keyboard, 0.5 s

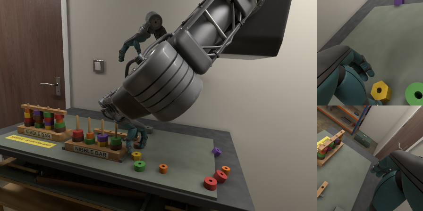R -143 -2 954, 0 100 0, -96 0 26, 96, tips 15 -12 123, 21 106 124, 4 106 125, -13 107 122. L -67 337 663, 0 100 0, -62 0 -78, 47, tips 15 -16 124, 23 -78 125, 6 -78 125, -10 -40 66. Base. Camera 400, 2 23 97, 100 -7 0

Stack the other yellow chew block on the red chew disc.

L> d3 f20 s1 e9 x9 thumb 0 -5 0 index 0 5 0 middle 0 5 0
